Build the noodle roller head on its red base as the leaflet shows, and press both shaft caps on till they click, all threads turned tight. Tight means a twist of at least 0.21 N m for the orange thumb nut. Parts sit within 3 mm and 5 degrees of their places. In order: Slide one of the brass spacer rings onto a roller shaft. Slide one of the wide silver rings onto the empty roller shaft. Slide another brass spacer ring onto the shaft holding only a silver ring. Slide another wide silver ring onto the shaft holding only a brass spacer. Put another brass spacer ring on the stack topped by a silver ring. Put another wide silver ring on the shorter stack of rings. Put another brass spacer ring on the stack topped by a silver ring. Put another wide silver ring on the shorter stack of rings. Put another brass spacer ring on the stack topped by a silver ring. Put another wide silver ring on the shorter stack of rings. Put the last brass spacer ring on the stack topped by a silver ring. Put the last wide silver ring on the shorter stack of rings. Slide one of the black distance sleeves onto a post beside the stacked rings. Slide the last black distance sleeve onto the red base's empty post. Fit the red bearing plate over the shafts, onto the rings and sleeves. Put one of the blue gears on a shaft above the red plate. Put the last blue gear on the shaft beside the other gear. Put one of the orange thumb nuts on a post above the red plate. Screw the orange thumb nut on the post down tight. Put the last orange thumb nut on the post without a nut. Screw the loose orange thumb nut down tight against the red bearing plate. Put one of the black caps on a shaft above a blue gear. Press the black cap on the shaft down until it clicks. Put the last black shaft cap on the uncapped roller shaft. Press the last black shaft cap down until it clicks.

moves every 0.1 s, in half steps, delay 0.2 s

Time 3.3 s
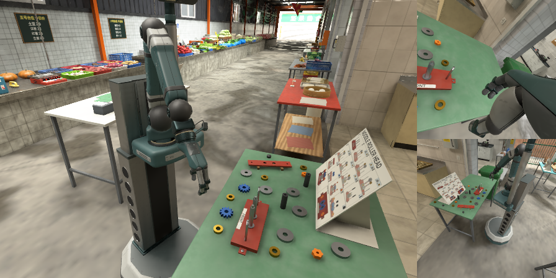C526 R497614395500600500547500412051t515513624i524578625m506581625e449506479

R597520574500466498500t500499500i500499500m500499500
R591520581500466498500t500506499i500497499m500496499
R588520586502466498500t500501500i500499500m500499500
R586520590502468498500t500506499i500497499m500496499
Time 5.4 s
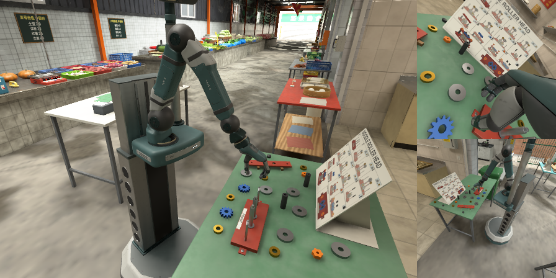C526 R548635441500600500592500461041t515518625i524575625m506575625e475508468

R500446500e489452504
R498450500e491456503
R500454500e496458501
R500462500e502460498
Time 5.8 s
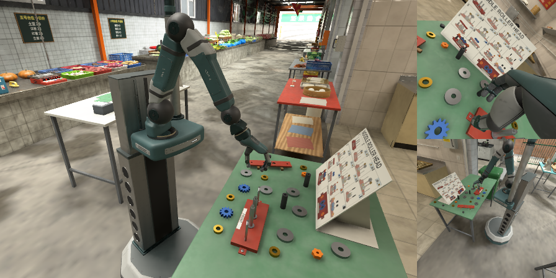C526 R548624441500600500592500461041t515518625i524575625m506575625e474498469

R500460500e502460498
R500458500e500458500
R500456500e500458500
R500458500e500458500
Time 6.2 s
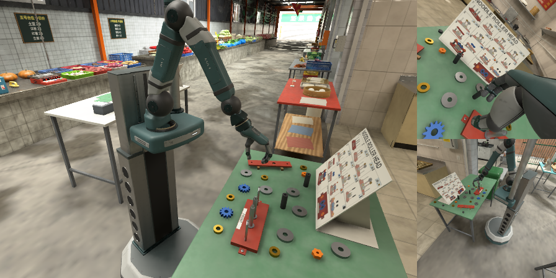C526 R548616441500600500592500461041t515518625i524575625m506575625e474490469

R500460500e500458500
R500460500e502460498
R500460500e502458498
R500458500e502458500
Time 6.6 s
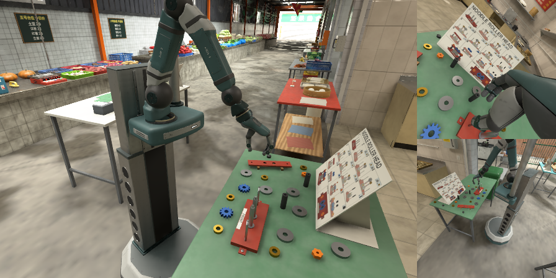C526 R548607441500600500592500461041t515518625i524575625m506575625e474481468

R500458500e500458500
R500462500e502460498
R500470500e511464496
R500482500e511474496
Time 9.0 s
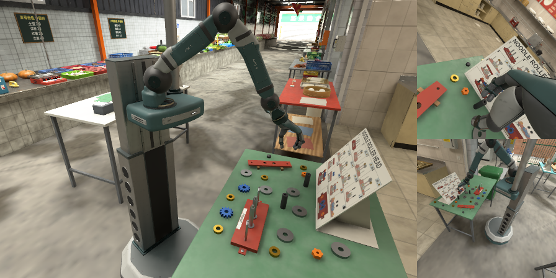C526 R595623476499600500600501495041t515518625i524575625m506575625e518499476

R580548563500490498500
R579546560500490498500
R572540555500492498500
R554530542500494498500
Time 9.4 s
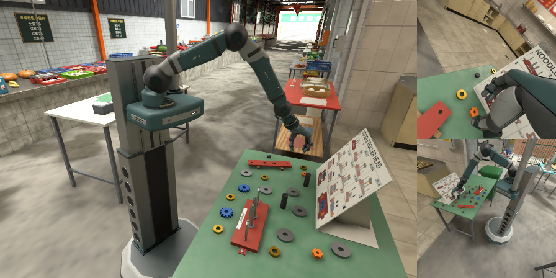C526 R612633489499600500600501504041t515518625i524575625m506575625e527516483

R536520529500496498500
R518510515
hold
hold
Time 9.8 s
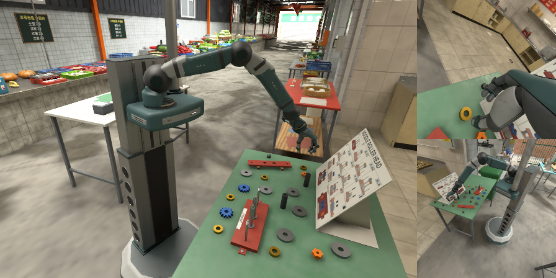C526 R622640496499600500600501508041t515518625i524575625m506575625e531526485

R500498500
hold
hold
R500514498
R503530494
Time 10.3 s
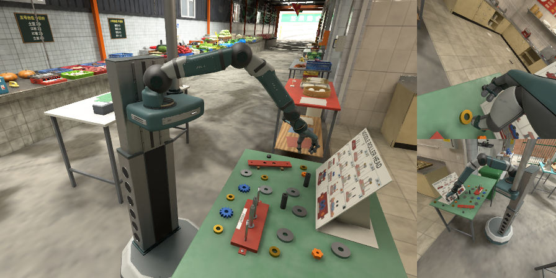C526 R622640497500600500600500508041t515518625i524575625m506575625e531526486

R506548491500502500500
R506556491
R503548492
R501532494
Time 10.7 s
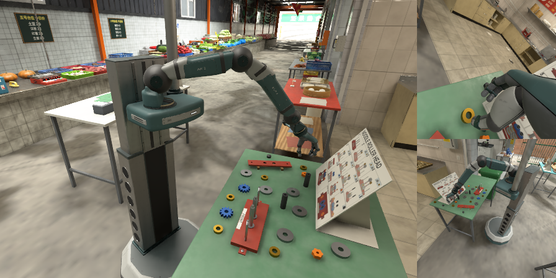C526 R623647495499600500600501507041t515518625i524575625m506575625e532534485

R501516496
hold
R500500498
hold
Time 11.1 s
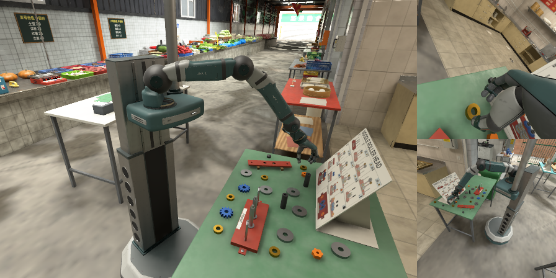C526 R624653495500600500600500507041t515518625i524575625m506575625e533538485

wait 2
R500520500
R500538500t500506500i500495501m500496501
R500544500i500491501
R500534498t500506500i500496500m500495500
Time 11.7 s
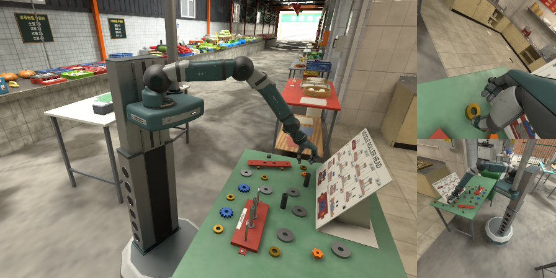C526 R624654494500600500600500507041t515518625i524575625m506575625e533540485

R498520498t500505500i500495500m500494500
Rt500504499i500497499m500498499
Rt501513497i499492498m500495498
Rt501521494i499489497m500492497
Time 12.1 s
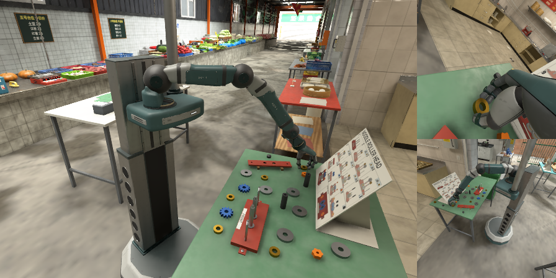C526 R624661494500600500600500507029t515524625i524568626m506569626e534546485

R500502500
R498486500
R497464495t502518495
R487436483500502498500t502516496
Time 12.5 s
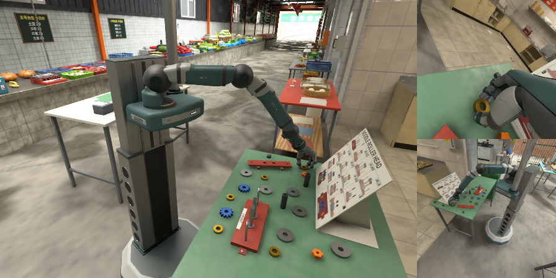C526 R624661494499600500600501507026t515526624i524567625m506567625e534546485

R473422469500506500500t502515496
R456430450500510500500t502514496i498491498m500494498
R443450433500512502500t502514497i498492498
R433468419500514502500t502513497m500495498
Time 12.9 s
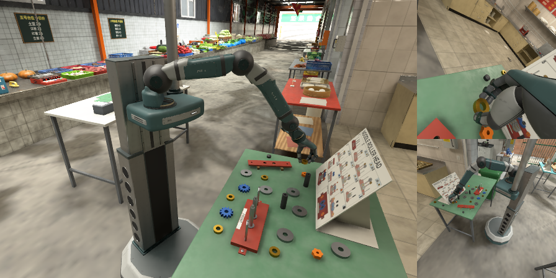C526 R618647488501600500600499503026t515526624i524567625m506567625e531528482

R429478417500514502500
R429484417500516502500t502512497i499492498
R430484415500516502500i499493498
R430484413500516500500m500496499
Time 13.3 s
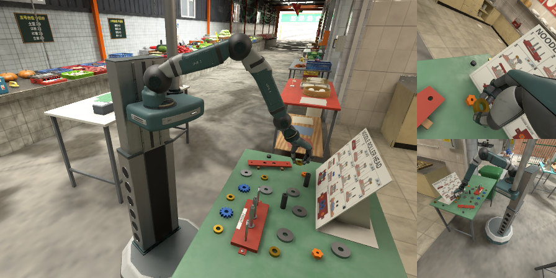C526 R604641472500600500600500492026t515526624i524567625m506567625e527515473

R428484412500518500500
R428484414500518502500
R430484415500518502500
R430484413500520502500
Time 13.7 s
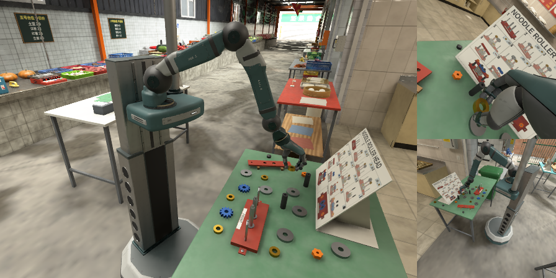C526 R589638454501600500598499479026t516526624i524567625m506567625e521506464

R430484413500520500500
R428484412500522500500
R428484412500522502500
R428486412500522502500
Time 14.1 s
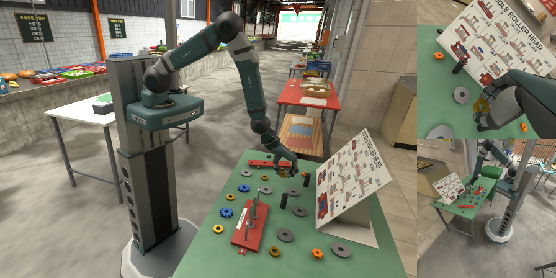C526 R574634437501600500594499465026t516526624i524567625m506567625e514500455

R428484412500524502500
R428484412500524500500
R428484412500524500500
R426484412500524500500
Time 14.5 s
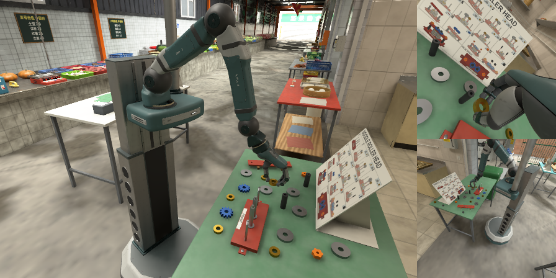C526 R561631421500600501587500451026t516526624i524567625m506567625e508497448

R428484412500524502500
R432486421500522502500
R443490433500518500500
R461502455498512500500
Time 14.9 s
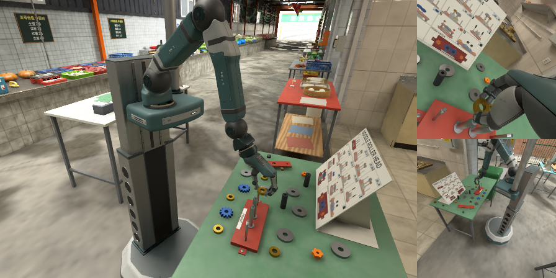C526 R544628402500600501576500435026t516526624i524567625m506567625e497492438

R478512472498508500500
R488512486
hold
hold
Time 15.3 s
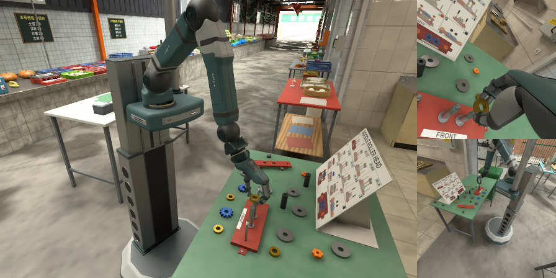C526 R539629396500600500571500430026t516526624i524567625m506567625e495493434

hold
R499512496
R497524491500502500500
R497532493
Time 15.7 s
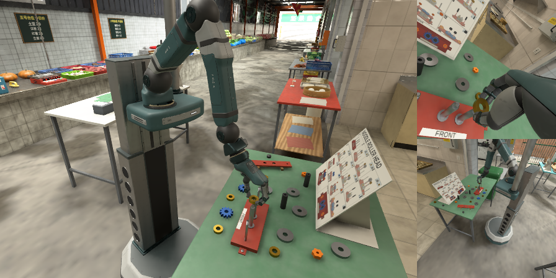C526 R538630396500600500571500430026t516526624i524567625m506567625e495494433

R498536498
R500548500
R500560500
R500574500
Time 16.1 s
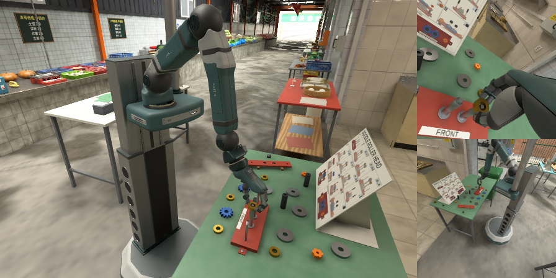C526 R538638395500600500571500429026t516526624i524567625m506567625e499501429

R500580498t501510498i499494499
R500564500500500500500t500503500i500498500m500499500
R500540500t500499500i500501500m500501500
R500518500t500497500i500503500m500504500
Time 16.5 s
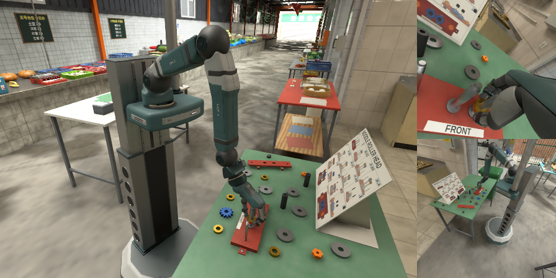C526 R538654395500600500571500429027t516525625i524567626m506567625e504514424

Rt500496500i500505500m500505500
hold
Ri500503500
R500498500m500501500
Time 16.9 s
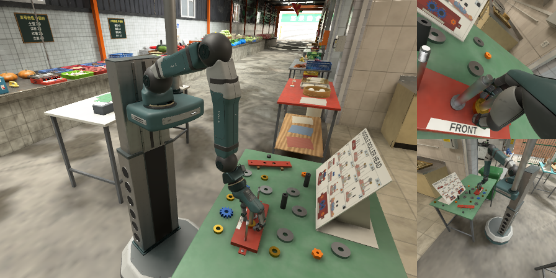C526 R538656395500600500571500429035t515521625i524572626m506572625e504517423

R500480500
R500458500
R500430502
R502410511500498500500t500495500i500505500m500505500
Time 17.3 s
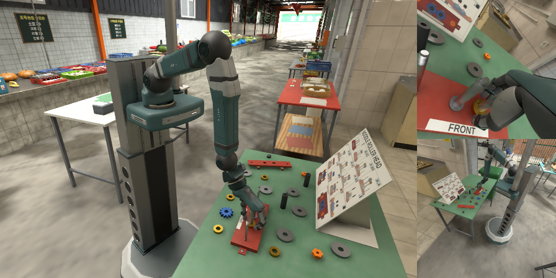C526 R538652395500600500571500429037t515520625i524573626m506573625e503513424

R511408532500492500500t500487500i500513500m500513500
R519418556500486500500
R529442580502482502500
R534466595502478500500
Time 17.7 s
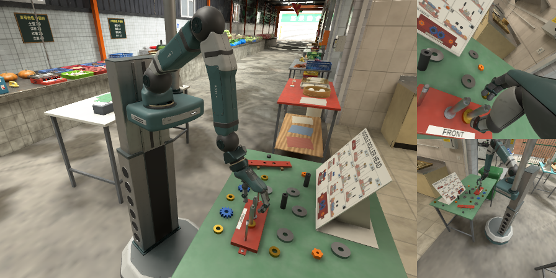C526 R540635399500600499573499432053t515513625i524581626m506581625e499500431

R537484604500474500500
R534496609500474500500
R528508610502474500500
R521522611502474500500
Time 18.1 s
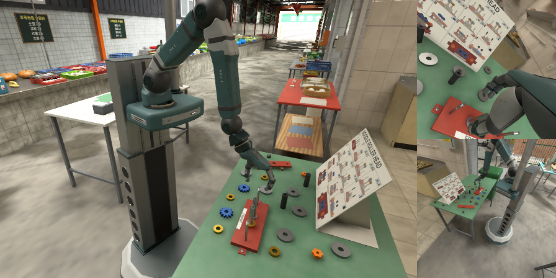C526 R547629421500600499585500447063t515507625i524586626m506586625e502491446

R513534610502474500500
R507544609500474500500
R502548608500474498500
R498550607502474500500
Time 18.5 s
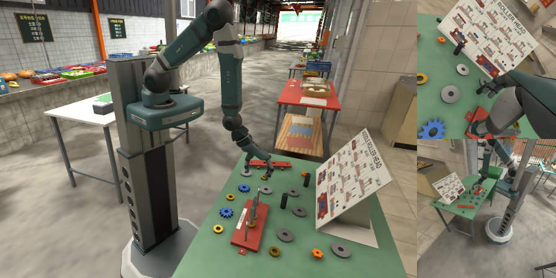C526 R550635443500600499594500465063t515507625i524586626m506586625e510495455

R496550605502474500500
R496550605502474500500
R495546601502474498500
R492542592500476498500
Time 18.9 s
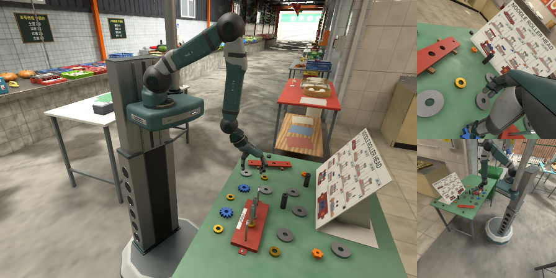C526 R549645465499600500599500483063t515507625i524586626m506586625e520504466

R494532570500482500500
R498520548502488500500
R499510526
R498504512500498500500
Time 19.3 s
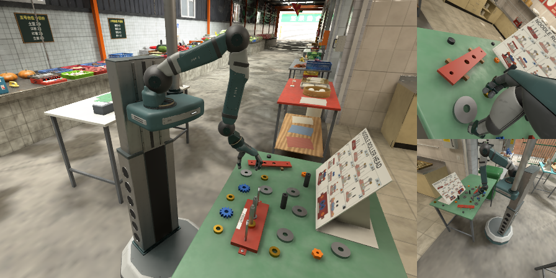C526 R548652479500600500600500497063t515507625i524586626m506586625e525512476

hold
hold
R498518502500500500500
R498538502t500505500i500495500m500495500
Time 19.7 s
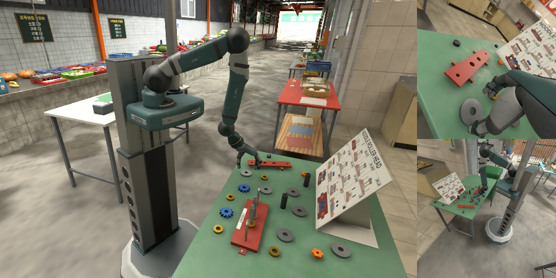C526 R548653481500600500600500498063t515507625i524586626m506586625e526512478

R500542500t500509500
R500534500t500504500m500495500
R500520500t500504500i500495500m500495500
Ri500498500m500499500
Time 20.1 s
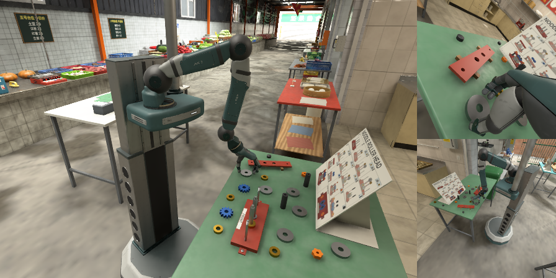C526 R548661481500600500600500498053t515513625i524581626m506581625e529520478

Rt500507499i499496499m500498499
R498504500t500510499i499495500m500496500
R498502500t501511499
R498486498t501512499i500494500m500495500
R499464496t501513499i500492499m500493499
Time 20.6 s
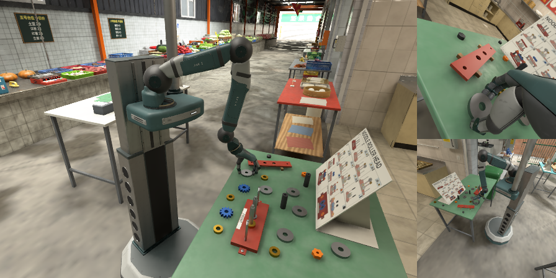C526 R548661481500600500600500498050t515514624i524580626m506579625e529521478

R499438484500504500500t501514498i499491499m500492498
R498420467500510500500t501515498i499491499m500492498
R498424441500516500500t501516498i499491499m500492498
R496438420500522500500t501517497m500492498
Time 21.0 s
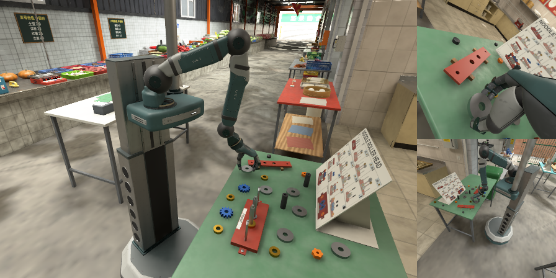C526 R547650478500600500600500495049t515515625i524579626m506578625e524509475

R494456406500528500500t501515498
R493466397500530500500t501514498i499492499m500493499
R494472393500528500500t501512498i499493499m500494499
R492472393498528500500t501511499
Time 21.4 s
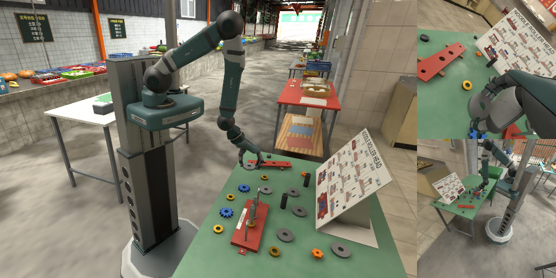C526 R546639460500600500597500476049t515515625i524579626m506578625e516499463

R493472391498528500500i499494500m500495499
R493472391500528502500
R493472391500526502500t500511499
R490472393498524500500i499494499
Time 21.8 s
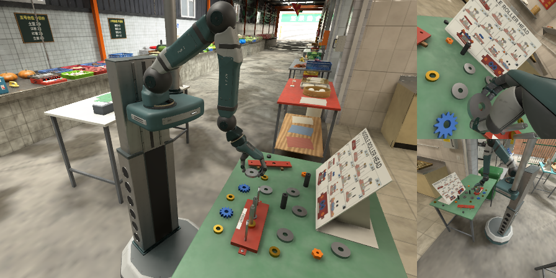C526 R545634438500600501590500457049t515514625i524579626m506578625e507493451

R493472391498524500500
R492474395498522500500
R491480409498518500500
R492492428500514500500
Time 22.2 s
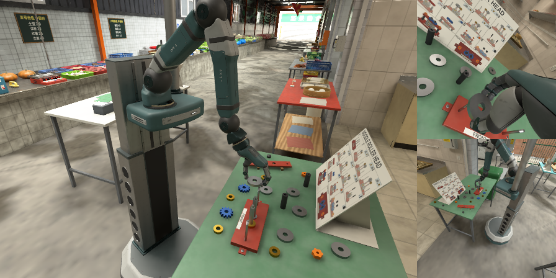C526 R544628416500600500581500442049t515514625i524579626m506578625e499490443

R494508452500508500500
R496522475500504500500
R498516489
hold
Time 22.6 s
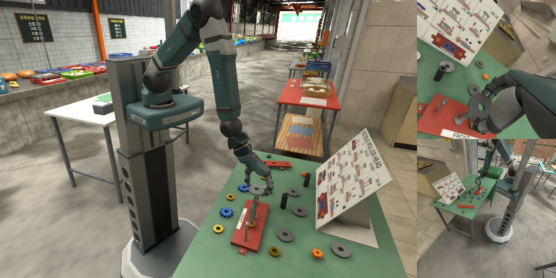C526 R543629406500600500577500436049t515514625i524579626m506578625e498493438

hold
hold
R500512500
R500526500
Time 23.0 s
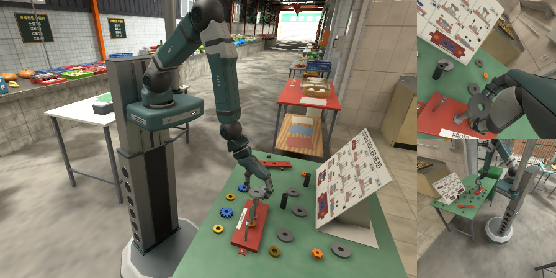C526 R543630405500600500577500436049t515514625i524579626m506578625e498493438

R500532500
R500534500
R498548500500500500500
R500562500
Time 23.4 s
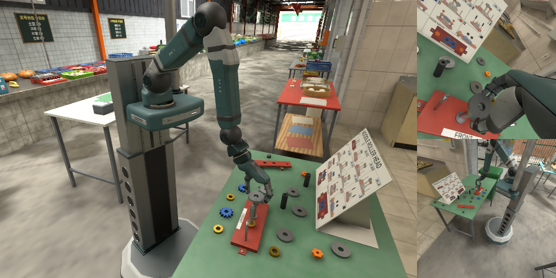C526 R543637405500600500577500436049t515514625i524579626m506578625e501498435

R500572500
R500574500t501509499i499496499m500496499
R498556500t500503500i500499500m500499500
R498536500t500499500i500501500m500501500
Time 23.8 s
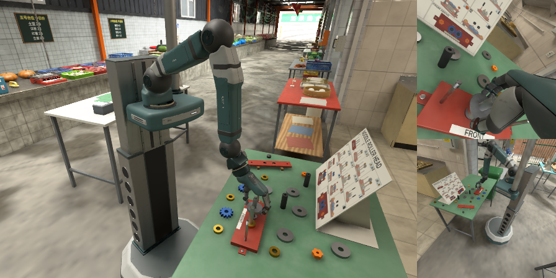C526 R543651405500600500577500436049t515514625i524579625m506578625e507511430

R500516500t500497500i500503500m500503500
Rt500495500i500505500m500505500
Ri500505500m500506500
Rt500498500i500503500m500504500
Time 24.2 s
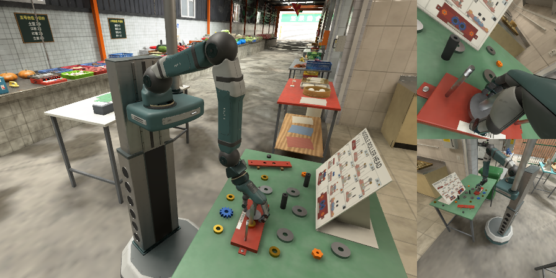C526 R543656405500600500577500436056t515511625i524582625m506581626e509516429

R500496500m500501500
R501480504
R504462511500498500500t500505500i500494500m500495500
R512456535500492500500t500510500i500490500m500495500
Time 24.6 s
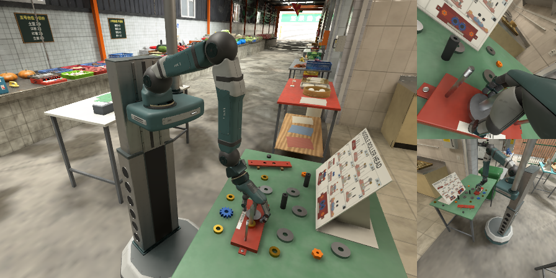C526 R543654406500600500577500436061t515509625i524585626m506584626e509515429

R522462561500484500500i500495500m500495500
R532482585500478500500t500504500i500495500m500495500
R537502600500474500500t500499500i500499500m500499500
R540512608500472500500t500505499i499495499m500496499
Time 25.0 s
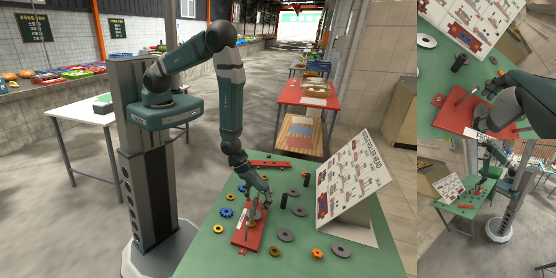C526 R547647417500600500583500444045t515517625i524577626m506579626e510507437

R542512609500472500500t500502500i500499500m500497500
R542510611502472500500t500506499i500497499m500496499
R541510613502472500500t500499500i500501500m500499500
R541510613500472500500
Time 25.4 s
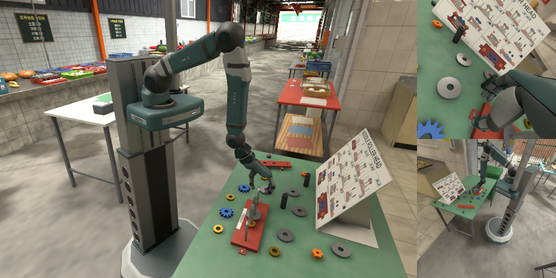C526 R555650439500600499593500462039t515520624i524574625m506575625e518509450

R542510611500472500500
R538510606502474500500
R536508598502476498500
R527506578500482498500
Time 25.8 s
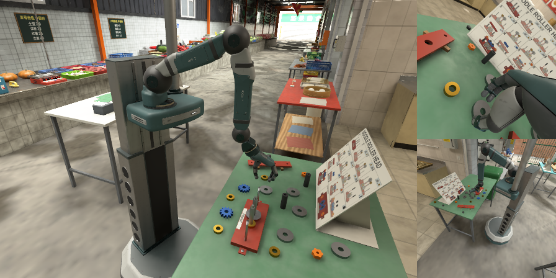C526 R564652461499600500598501482040t515519624i524575625m506574625e524512465

R519506554500488498500
R509504528
hold
R499498504500500500500
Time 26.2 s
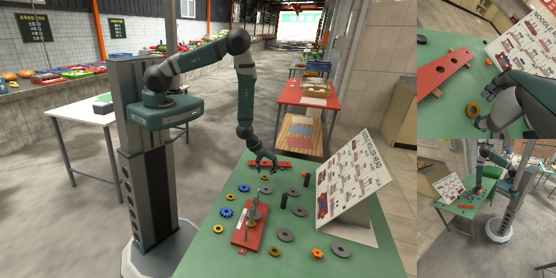C526 R568653472500600500600500492040t515519624i524575625m506574625e526513472

R500498502
R500502500
R501520496
R501536492500502500500t500505500i500496500m500495500
